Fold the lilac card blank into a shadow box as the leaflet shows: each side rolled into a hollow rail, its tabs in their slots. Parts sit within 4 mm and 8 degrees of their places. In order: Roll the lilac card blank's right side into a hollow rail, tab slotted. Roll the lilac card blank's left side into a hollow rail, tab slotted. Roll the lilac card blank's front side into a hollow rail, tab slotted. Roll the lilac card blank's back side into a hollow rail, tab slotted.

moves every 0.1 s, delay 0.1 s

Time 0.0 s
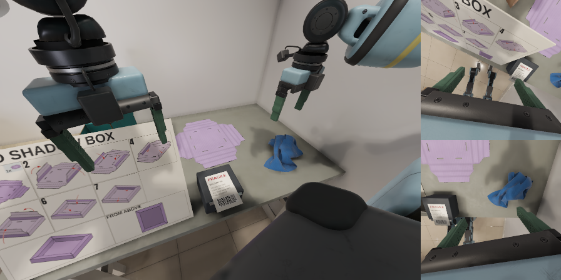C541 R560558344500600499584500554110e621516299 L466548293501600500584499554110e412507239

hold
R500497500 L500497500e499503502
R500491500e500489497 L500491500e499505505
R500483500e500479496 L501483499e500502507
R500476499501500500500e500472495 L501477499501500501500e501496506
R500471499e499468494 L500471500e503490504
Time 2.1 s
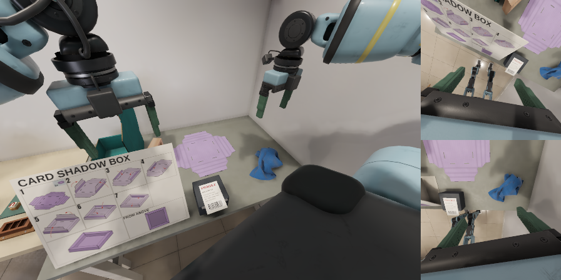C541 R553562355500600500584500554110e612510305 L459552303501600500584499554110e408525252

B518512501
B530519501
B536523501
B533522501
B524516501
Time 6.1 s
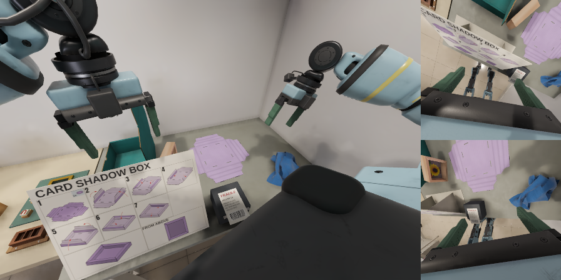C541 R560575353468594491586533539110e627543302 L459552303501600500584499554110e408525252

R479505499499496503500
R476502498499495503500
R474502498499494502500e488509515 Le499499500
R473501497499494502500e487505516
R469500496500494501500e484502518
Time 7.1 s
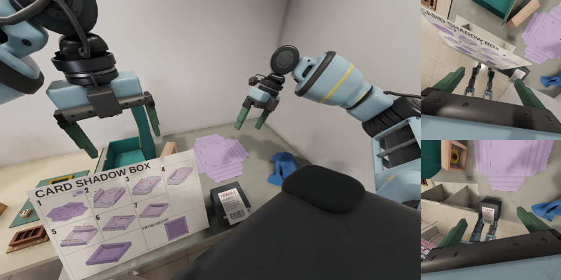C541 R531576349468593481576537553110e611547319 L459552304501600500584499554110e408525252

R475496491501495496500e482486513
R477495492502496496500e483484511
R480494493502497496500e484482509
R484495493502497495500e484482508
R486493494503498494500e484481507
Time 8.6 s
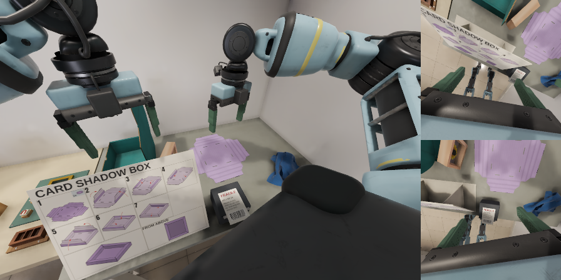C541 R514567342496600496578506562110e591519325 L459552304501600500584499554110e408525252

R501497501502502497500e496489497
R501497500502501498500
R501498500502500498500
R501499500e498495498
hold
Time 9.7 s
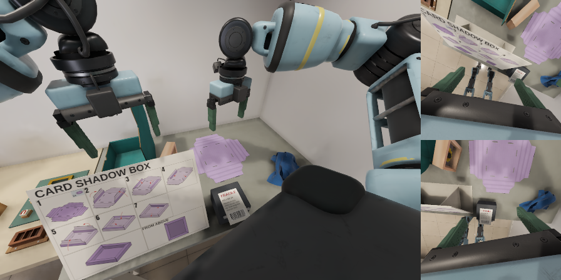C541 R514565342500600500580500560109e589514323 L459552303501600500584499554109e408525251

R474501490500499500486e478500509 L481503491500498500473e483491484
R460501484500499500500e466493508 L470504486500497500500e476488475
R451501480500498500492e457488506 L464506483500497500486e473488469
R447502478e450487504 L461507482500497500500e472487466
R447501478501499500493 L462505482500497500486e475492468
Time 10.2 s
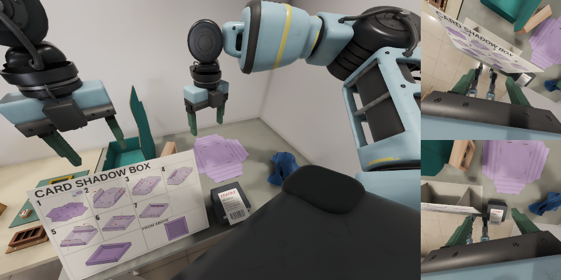C541 R493566334500600500578500562087e570511327 L443555296501600500581499558068e395519238

R449502479500498500500 L463506481e475502471
R449502479500498501492 L463507482500498500486e476506472
R448502479 L462507482500497500500
R448502479500499500493 L462506482499497500486
R448502479500498500500 L462506482499497500500
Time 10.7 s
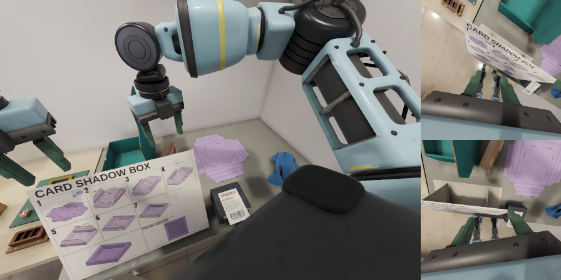C541 R465567322501600500577500564065e542508325 L422558286501600500578499562027e383522222

R448502479500498501492e449502484 L462506482500497501486
R448501479500498501500e451501479 L462506482500497501500
R451501480500498500493 L464506482500497500487
R462502484 L472505486500498500500
R475501489 L482503491500498501500
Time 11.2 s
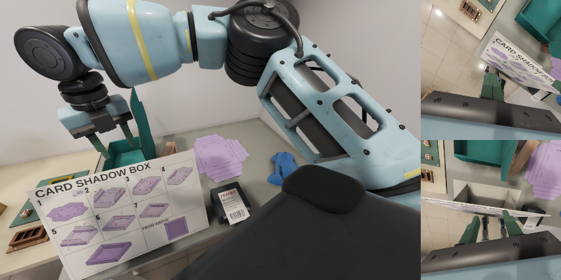C541 R439568312501600500574499567050e516511315 L403562277501600500575499566000e376527208

R488500496501499501500 L492501497
hold
hold
L500500500
hold
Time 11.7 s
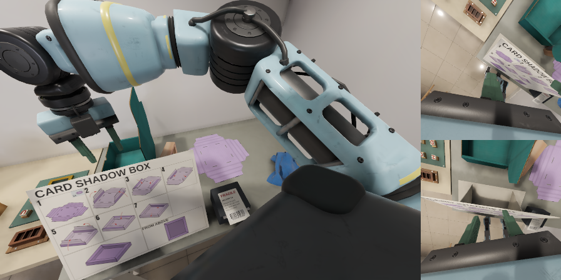C541 R435568310500600500574499567050e513512313 L401562276500600500574500567000e375528206

B501498498
B503494495
B505489492
B508484489
B510480486
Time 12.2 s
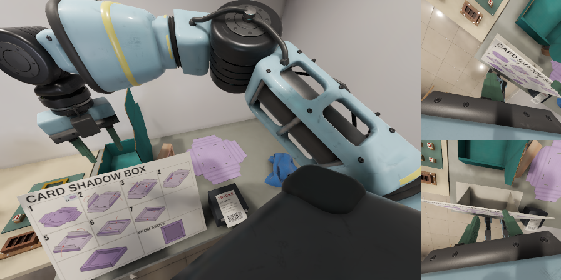C541 R436568310500600501574499567050e513512313 L401562276500600500574500567000e375528207

L501500501 B511477484
B512474481
B514471478
B515469476
B516466475
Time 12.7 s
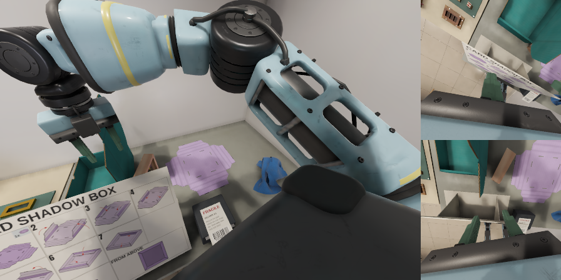C541 R436568310500600501574500567050e513512313 L401562276500600500574500567000e375528207

B517464474
B518462473
B518462472
B519461471
B519461471
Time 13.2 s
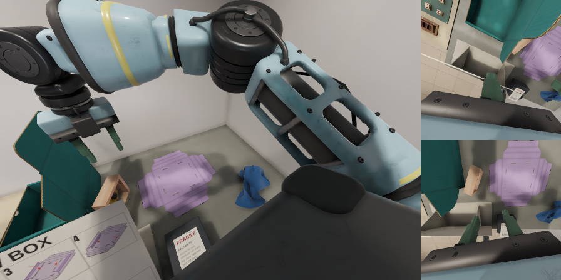C541 R436568310500600500574500567050e513512313 L401562276500600500574500567000e375528206

B518462472
B517464473
B517465474
B516466476
B515469478
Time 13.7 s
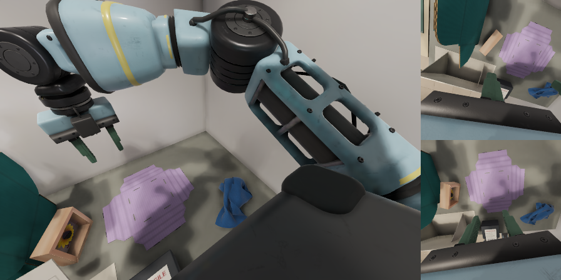C541 R436568310500600500574500567050e513512313 L401562276500600500574500567000e375528206

B513472479
B512475481
B510479484
B509482487
B507486490
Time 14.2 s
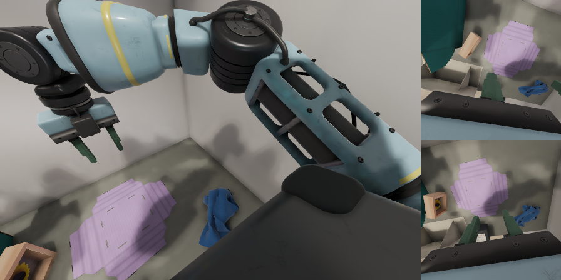C541 R435568310500600500574500567050e513512313 L401562276500600500574500567000e375528206

B505491493
B502495496
hold
hold
hold
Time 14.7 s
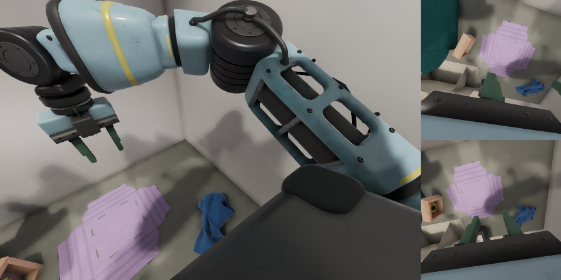C541 R436568310500600500574500567050e513512313 L401562276500600500574500567000e375528207

hold
hold
hold
hold
hold
Le501491497
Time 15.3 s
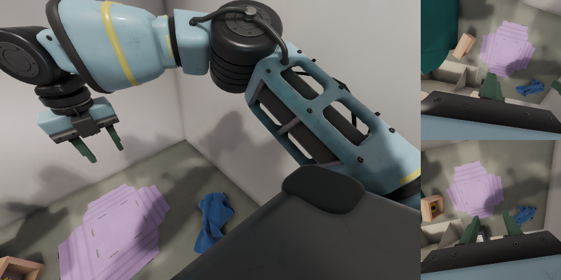C541 R436568310500600501574500567050e513512313 L401562276500600500574500567000e375528206

Le503483494
Re500499499 Le505478493
Le507476493
Le507479494
Le509476494
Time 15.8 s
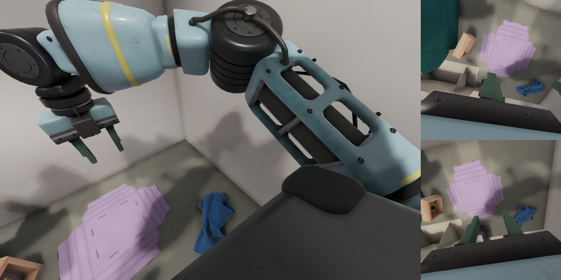C541 R436568310500600500574500567050e513511313 L401562276500600500574500567000e378517203

Le509478495
Le511477496
Le512477497
Le512479497
Le514478497
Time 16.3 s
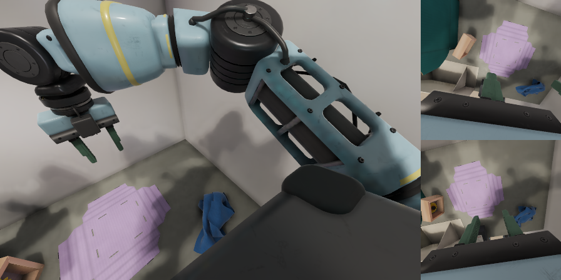C541 R436568310500600500574500567050e513511313 L401562276500600500574500567000e384505201

Le516477498
Le514481499
hold
hold
hold
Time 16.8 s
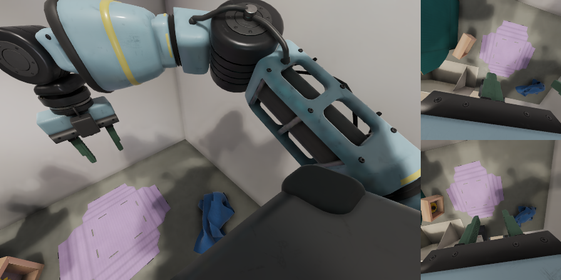C541 R436568310500600500574500567050e513511313 L401562276499600500574500567000e389497200

hold
hold
R501511502 L501512503504500500500e491511498
R501525505499500501500 L502525506507500499500e482524497
R501541508 L501531507507500499500e480530500
R501550510499500501500 L501530508505500500500e481531501
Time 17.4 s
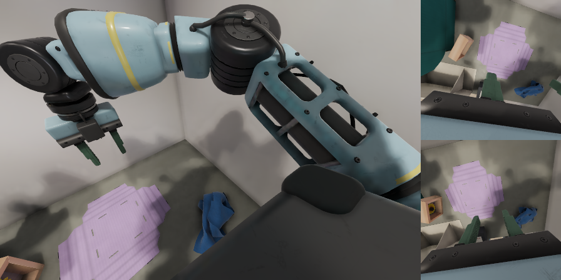C541 R436575312499600500574501567050e513516316 L402569278500600506574496567000e383505200

R502554511 L502529507505500500500e484530503
R503555511499501501500 L502530506505500500500e488525502
R503555511 L502530506505500500500e493517503
R503555511499500501500 L502530507504500500500
R504554512 L502529507504501499500
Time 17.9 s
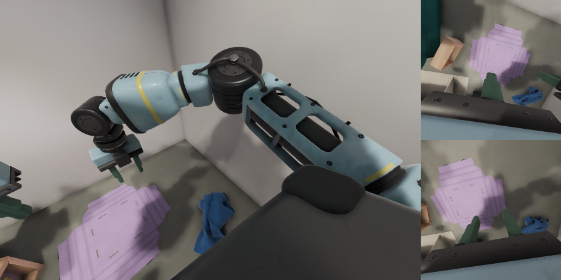C541 R437605317498600498574502567050e513531321 L403585281500599515574490566000e377517201

R507554512499500501500 L502530507505501499500
R510552513e504528506 L502529506505500500500
R513550514500501501500e506525506 L502529506504500500500
R511538511e507521505 L502529507504500500500
R508526507500500501500e505515504 L502531506504500500500
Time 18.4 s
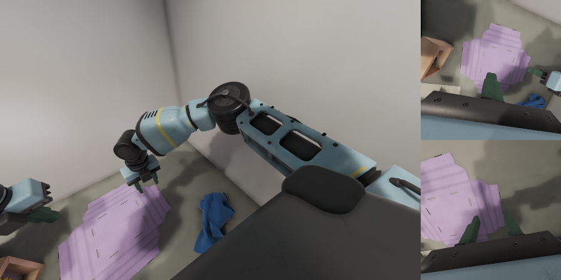C541 R442633324497600497575505566050e515547325 L404601285501597523574484565000e375525205

R503510504e503505501 L502528506505500500500
R502504501e501502500 L502530505505500499500e496519505
Re500499500 L502529506505500500500e495525503
L501530506505500500500
L501529506505500500500
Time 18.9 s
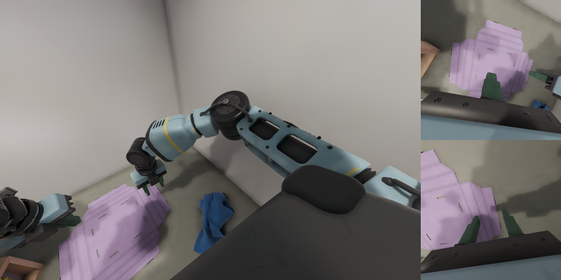C541 R444638325496600497575505566050e515548325 L405617288501595531574478563000e373535207

L501529505505500500500
L501530505504500500500
L501529505504500500500
L501527503504500500500
L500523501503500500500
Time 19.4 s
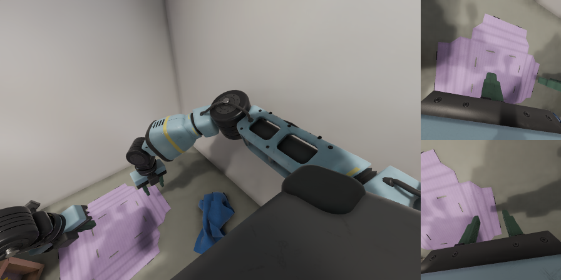C541 R444638325496600497575505566050e515548325 L406633291502592539574473561000e373546210

L500513500
L500504500
hold
hold
R500512499 L500512499e501504503
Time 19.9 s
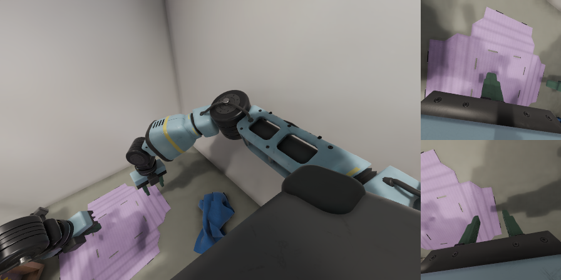C541 R444637325496600497575505566050e515548325 L406638291502591540574472561000e373548210

R500523498 L500522498e502511505
R500525498 L501523499e502513505
R499519500 L500517501e501511504
R499514500 L500514501501500500500e501508504
R500510500 L500512501e501507502
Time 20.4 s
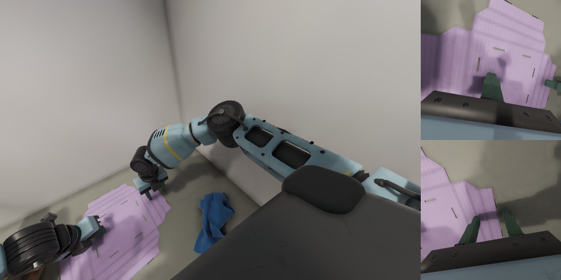C541 R444648325496600497575505566050e513555324 L406646291502591541574471560000e374552213

R499505501 L500513501
hold
hold
R499504501 L500514501
R498502500 L500515502
R495502498
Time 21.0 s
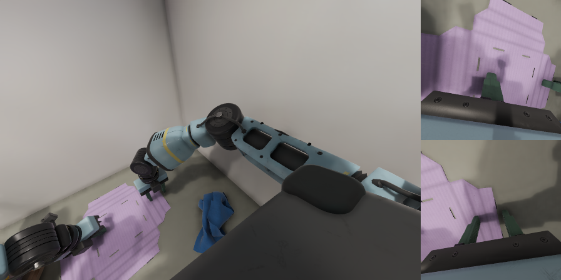C541 R443648325497600498575504566050e512556324 L405647292502591542574471560000e374553214

R492502495
R489502492 L500515502499500499500
R488502491
hold
hold
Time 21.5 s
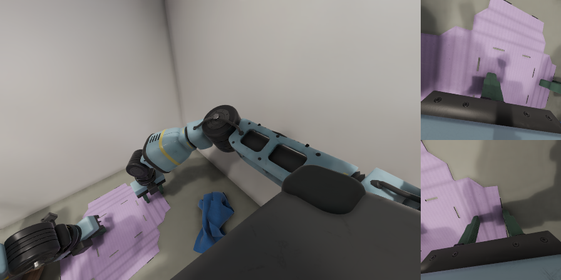C541 R441648323497600498575503566051e510556322 L405647292502591541574471561000e373553214

R494496497
R496492498
R499495501
R502501504
R502506504
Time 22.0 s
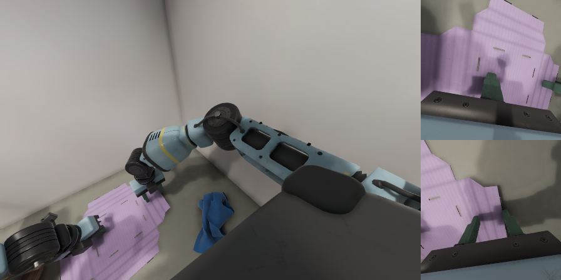C541 R441647323496600498575504566050e512555324 L405647292502591541574471560000e374553214

R499507502499500500500
R495505498
R493501496
R494497497
R495493498e497492499
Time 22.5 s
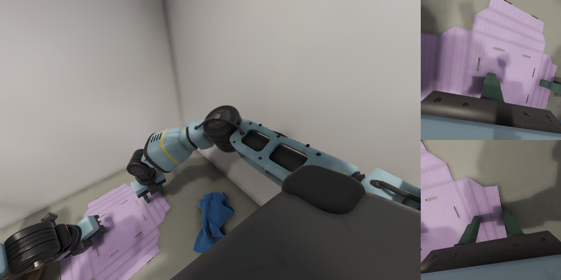C541 R441648323497600497575504566051e511557323 L405647292502591541574471561000e373553213

R494492497502500498500
R493494496505500494500
R492496495507499492500
R490498494507499492500
R489500493505500495500
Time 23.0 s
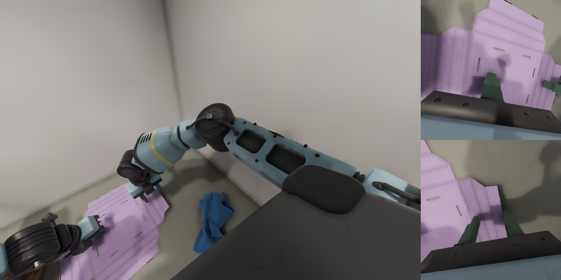C541 R440645323507600507574490566052e503553317 L405647292502591541574472561000e373553214

R488501492502500498500
R490502493e497507496
R491503494497499503500e503509503
R492503495494500506500
R492502496492500508500
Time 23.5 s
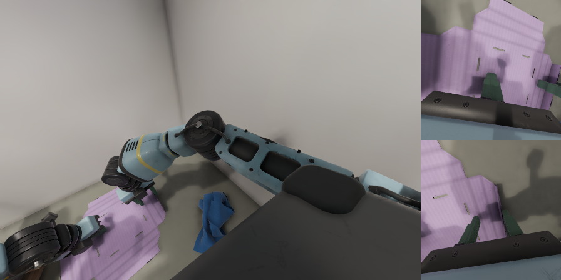C541 R437644319509599508574488566050e501556315 L405646292502591541574471560000e374553213

R492504496492500509500
R492505496492500509500
R493506497495500506500
R495506499
R501502503
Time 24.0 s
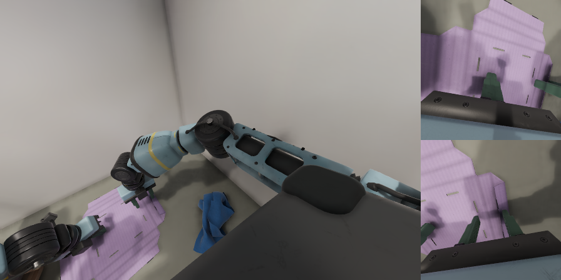C541 R434646316496600497575505566050e505558319 L405646292502591541574471561000e373553213

R507497508
R511497513
R512502514
R507508509
R501512503
